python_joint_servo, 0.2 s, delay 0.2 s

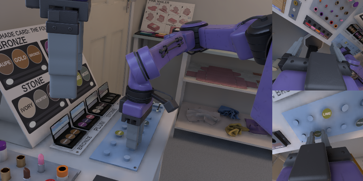R joints 54 75 110 132 -74 -102 116, 368 -261 24, 0 0 -100, -47 -88 0, 25. L joints 146 -5 38 73 11 -93 67, 514 0 294, 0 0 -100, 0 -100 0, 94. Torso joints 624. Base. Camera 480 336 409, -16 -92 -37, -99 13 10
right.servo_j([0.950, 1.317, 1.921, 2.304, -1.295, -1.787, 2.022])
right.gripper.move(0.025)
left.servo_j([2.551, -0.086, 0.669, 1.266, 0.184, -1.623, 1.166])
left.gripper.move(0.094)
torso.move(0.624)
base.move(0.000, 0.000, 0.000)

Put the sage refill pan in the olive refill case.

right.servo_j([1.000, 1.514, 1.945, 2.207, -1.188, -1.718, 1.702])
right.gripper.move(0.022)
